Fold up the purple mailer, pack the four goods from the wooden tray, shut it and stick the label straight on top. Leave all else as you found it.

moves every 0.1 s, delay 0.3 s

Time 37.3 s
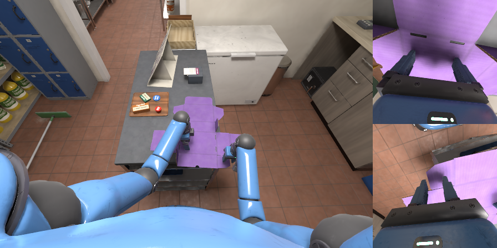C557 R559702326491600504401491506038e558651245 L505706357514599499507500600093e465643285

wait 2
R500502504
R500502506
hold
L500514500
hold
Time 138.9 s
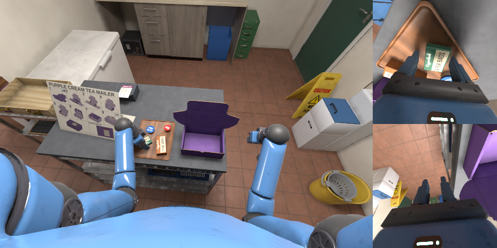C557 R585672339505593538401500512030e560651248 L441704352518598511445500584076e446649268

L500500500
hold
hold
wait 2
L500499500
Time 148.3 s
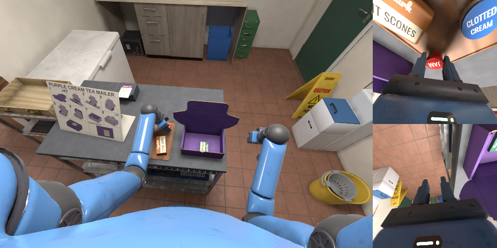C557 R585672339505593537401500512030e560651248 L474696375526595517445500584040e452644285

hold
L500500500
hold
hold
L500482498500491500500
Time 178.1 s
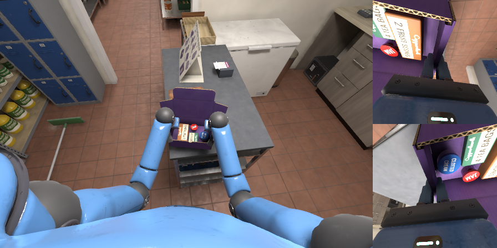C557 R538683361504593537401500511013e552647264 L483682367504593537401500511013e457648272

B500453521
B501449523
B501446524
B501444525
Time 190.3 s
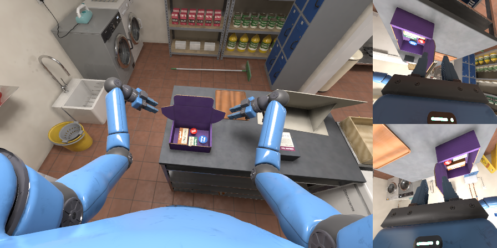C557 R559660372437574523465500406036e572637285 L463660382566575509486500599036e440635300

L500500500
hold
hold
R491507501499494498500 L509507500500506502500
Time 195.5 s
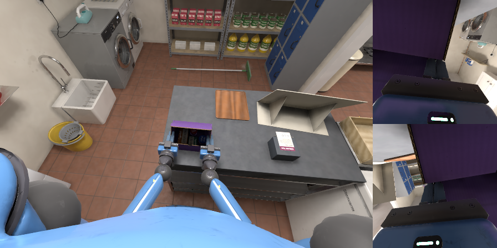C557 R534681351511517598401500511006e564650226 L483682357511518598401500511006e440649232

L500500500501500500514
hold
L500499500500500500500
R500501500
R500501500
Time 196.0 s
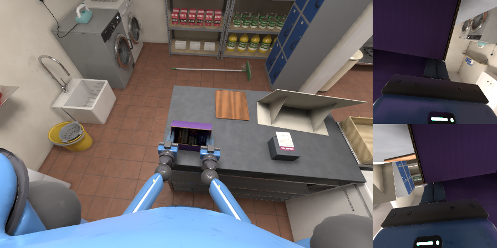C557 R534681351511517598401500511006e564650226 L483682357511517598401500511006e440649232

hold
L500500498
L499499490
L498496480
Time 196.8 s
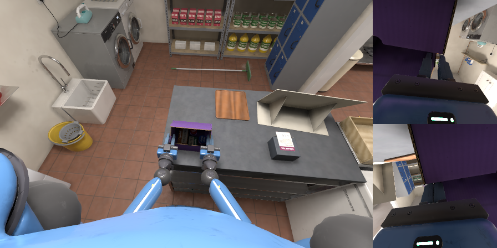C557 R534682351511517598401500511006e564650226 L482680349511518598401500511020e435647226

L471480495496489521500
L471479498494490521500
L475476502492490519500
L479474506490491517540
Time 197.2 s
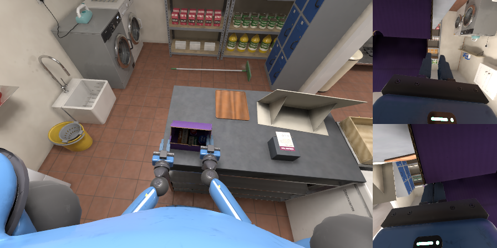C557 R534682351511517598401500511006e564650226 L473673341496522598402479501020e428644221

L486473510489493514540
L492474514488495513540
L497475518486498512540
L502475520485501511540
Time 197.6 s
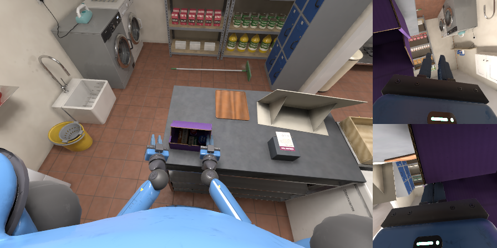C557 R534682351511517598401500511006e564650226 L464662343478532592411455494020e431645223

L504476521484505510529
L506477520484509510500
L510477520484513511500
L515478519484517511500
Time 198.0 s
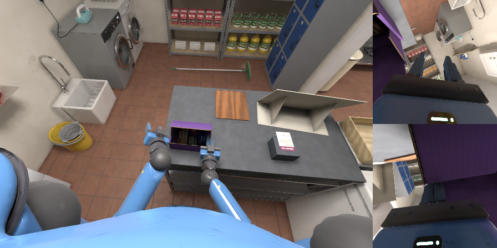C557 R534682351511517598401500511006e564650226 L464651351472547584420440508060e442650237

L521481515484523512500
L527485511484528513500
L532490507484532514500
L535494503484535514500
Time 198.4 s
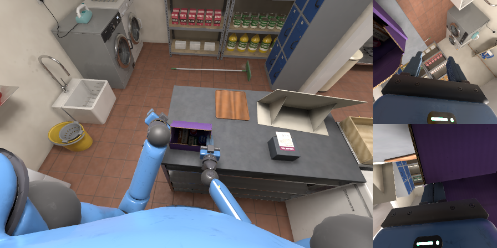C557 R534682351511517598401500511006e564650226 L470642359484563576438434542062e452651255

L537497499486534512500
L537498497490531510500
L536498497494522506500
L535498498497512502500
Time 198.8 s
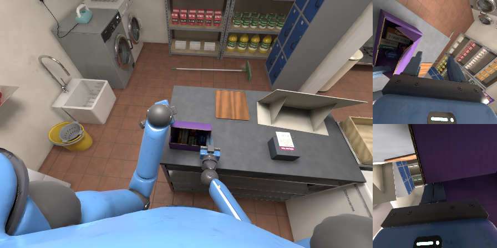C557 R534682351511517598401500511006e564650226 L486639360505578562483440578062e459648271

L535498499499508500500
L533500498499507500500
L526511490498504500500
L517524481497502500500
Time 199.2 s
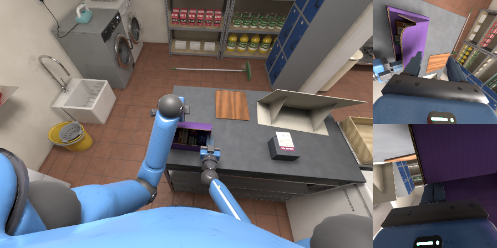C557 R534682351511517598401500511006e564650226 L502638359514582555506444583062e465646277

L507524480496500500500
L501518484495500500500
L499517488494500500500
L499522491493500501500
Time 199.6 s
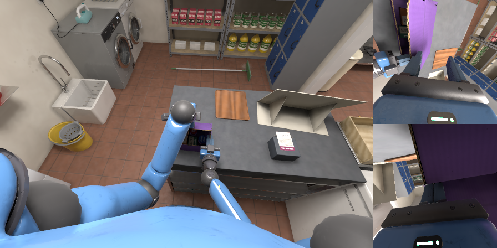C557 R534682351511517598401500511006e564650226 L509646353516585551509448585061e465647273

L499525495493500501500
L499526499493500500497
L500525503493500500500
L500524506493500501489
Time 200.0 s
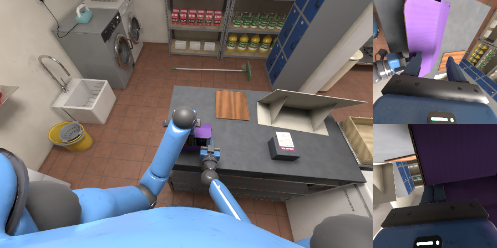C557 R534682351511517598401500511006e564650226 L509654349515589543510456589061e464648270

L501520508494500501500
L501517510496500500488
L501514509497500500500
L500513508498499500491
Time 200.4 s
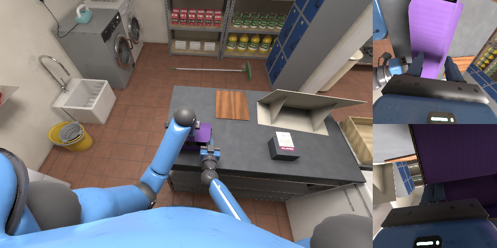C557 R534682351511517598401500511006e564650226 L510664351514593533511465593050e464647273

L500511509
L500511509498500500500
L500510507
hold
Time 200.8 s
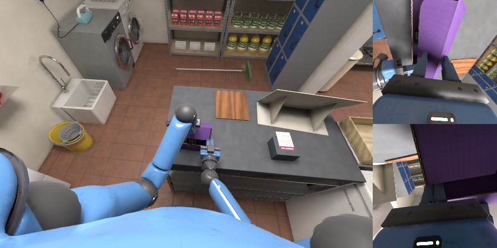C557 R534682352511517598401500511006e564650227 L510667355513594532510467594036e465646275

hold
hold
R499499501500502500514
R498499501500504500500
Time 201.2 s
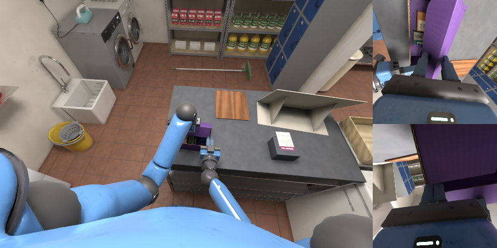C557 R534682351511517598401500511006e564650226 L510668356513594531511468594036e465646276

R497497492
R496496481 L499505500500500500500
R496494469 L499510499506502499500
R499493463500501499509 L498514499513504498500
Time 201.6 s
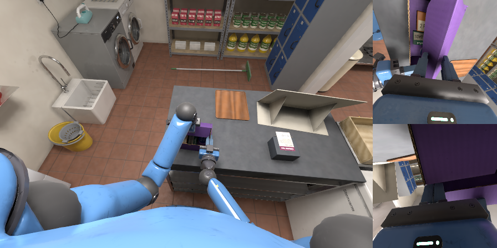C557 R534682350515517597401500515006e564650227 L510668356513594531511468594036e465646276

R521487469498505491500 L497518495518503497500
R545484479496510483500 L498519492521501497500
R559484489494515481500 L498519492520499497500
R562486498492519481500 L498517494518500497500
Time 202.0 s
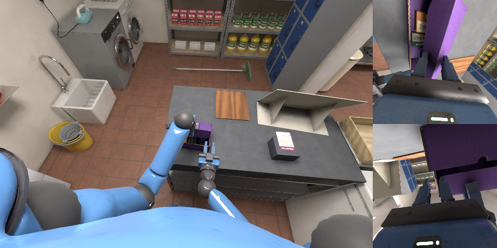C557 R536677337519518597402506518026e573648219 L510673355517587546514452587036e459649265

R562491509490521482500 L499514496514500498500
R560495518489522483500 L499511497508500499500
R557498524487522485500 L498507497489500501500
R554500526485521486500 L498503495470500504516
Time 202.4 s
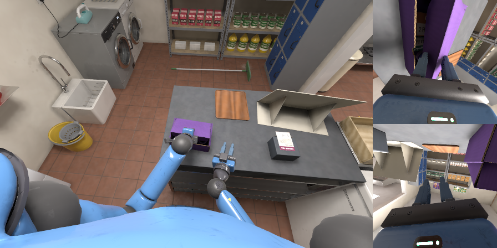C557 R562671336547519586415535539026e569647215 L509679352520571567511430571036e450651251

R553501528482519488500 L499502493463500505500
R554502529480518490500 L499504491465500505525
R554502528477517491500 L499508490476500504500
R552503526475515492500 L499511491489500502518
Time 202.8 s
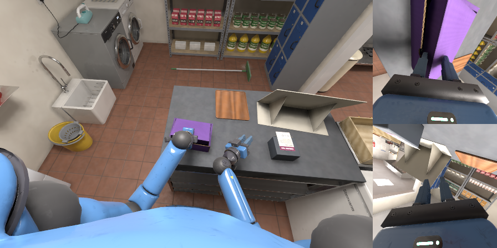C557 R586670346575522563439561551026e559651232 L509681349517590541514457589037e457650261

R549509522471513495500 L498513493496500501500
R545516517467511497500 L498513495498500500500
R536520510465508499500 L499511498498500500500
R525521503466504501500 L500507500498500500500
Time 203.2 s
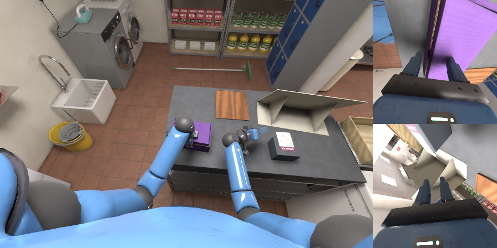C557 R609673357589531534458584534026e557649258 L508686346513597520515478596063e461649268

R514514500477502501500 L500495500
L500481500499500499478
R500500499 L497469505501499493500
L492464512503498486500
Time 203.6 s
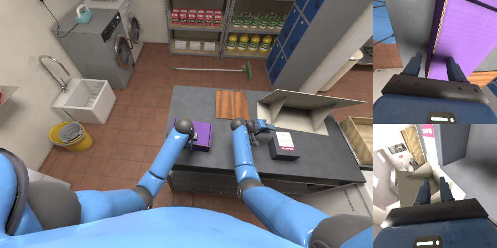C557 R620680360591540510460592497026e560643275 L508688345513598518515481597062e460649268

L482474520500497485500
L474488527496495486500
L470496531494494487500
L469499532493494487500
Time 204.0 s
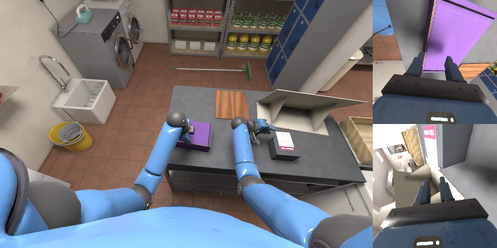C557 R620680360591540509460592496026e560643276 L504675351528594519509477597040e458648271

L470500531492494487500
L471500529492495487500
L474499525492496486500
L478498521493497486500
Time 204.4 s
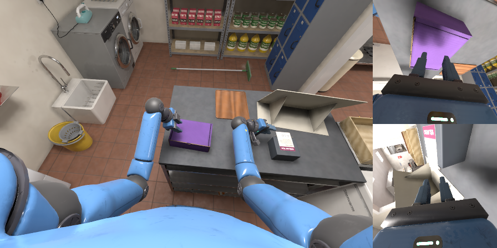C557 R620681360591540509460591496026e560643276 L491674364546588512496488599040e454646281

L487499513495498491500
hold
hold
L501499499501500500500
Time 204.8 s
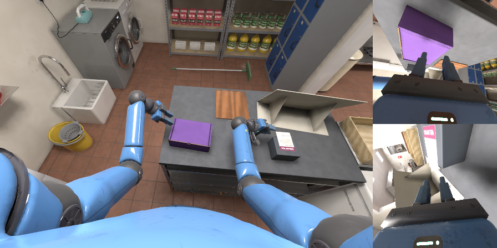C557 R620680360591540509460592496026e560643276 L482674373561579506491500600040e449641291

hold
hold
hold
hold
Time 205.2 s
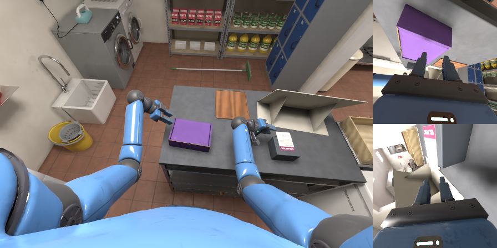C557 R620681360591540509460591496026e560643276 L482674373561579506491500600040e448641291

hold
hold
R500499499
hold
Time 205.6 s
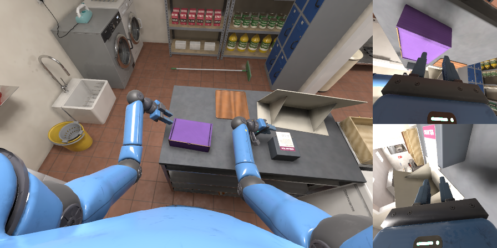C557 R620681360591540509460592496026e560643276 L482674373561579506491500600040e448641291

hold
hold
R509509500500500492500
R518516500501501483500
R520516501502501482500
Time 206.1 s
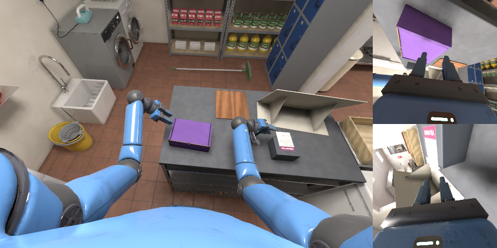C557 R620680360591540509460592496026e560643276 L482674373561579506491500600040e448641291

R519512502502500484500
R515507502501499488500
R510503501500499493500
R506501499500500497500
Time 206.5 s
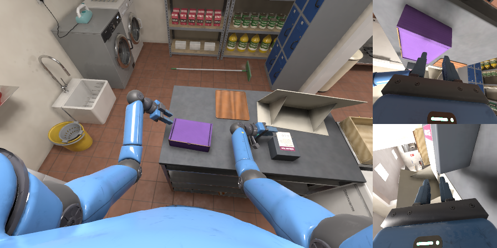C557 R627686360598519509481598498026e563638286 L482674373561579506491500600040e448641291

R503500499500500499474
hold
hold
hold
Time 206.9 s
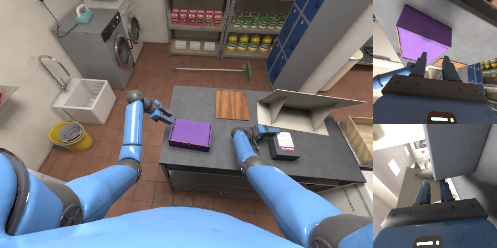C557 R631688361599509510491600499026e565634292 L482674373561579506491500600040e448641291

hold
hold
hold
R500498500
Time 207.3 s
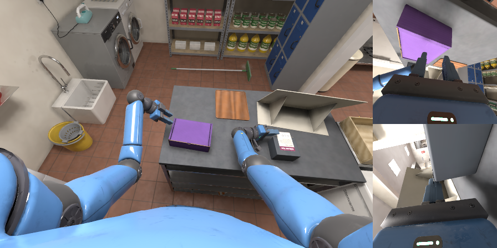C557 R632687361599509510491600499000e565634292 L482674373561579506491500600040e448641291

R500494500
R500487501500500502500
R500480501500500505500
R496474500500500508500
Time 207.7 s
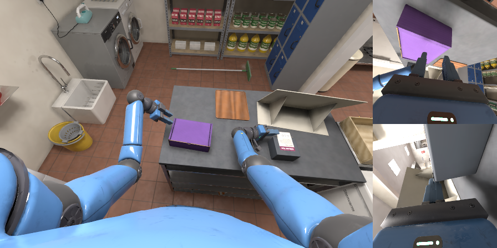C557 R632687361599509510491600498000e564635290 L482674373561579506491500600040e448641291

R492470498499500510500
R491474499499500508500
R495486500500500504500
R499496500500500501500
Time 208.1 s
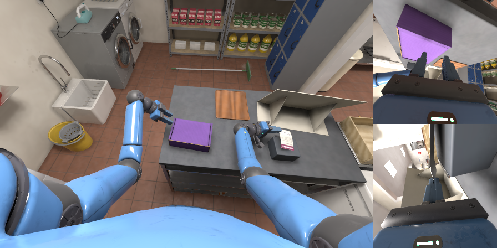C557 R630678361598519509481598498000e562642279 L482674373561579506491500600040e448641291

hold
hold
hold
hold
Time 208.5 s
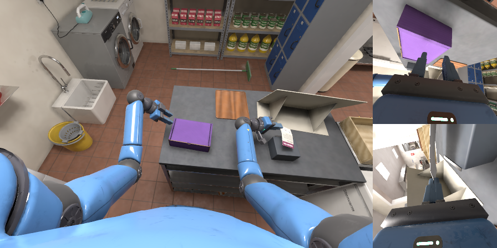C557 R629672361596525510476597497000e562643277 L482674373561579506491500600040e448641291

hold
hold
hold
R501499499
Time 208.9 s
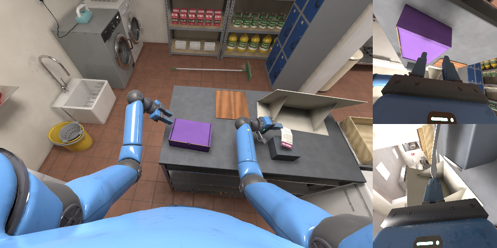C557 R629672360597524509476597497000e562643277 L482674373561579506491500600040e448641291

hold
hold
hold
R500498500 L500498499
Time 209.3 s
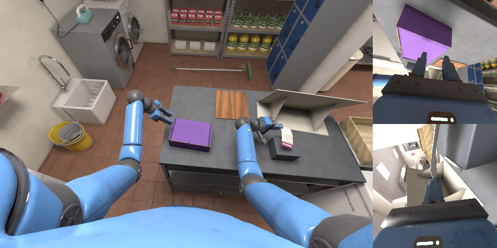C557 R629672360597524509476597497000e562643277 L482674373561579506491500600040e448641291

R500493500e500493500 L500492500e500493500
R500486500e500485500 L500485500e500485500
R500482500e500481500 L500482500e500481500
R500484499e500484500 L500485499e500484500
R500491499e500491500 L500492499e500491500
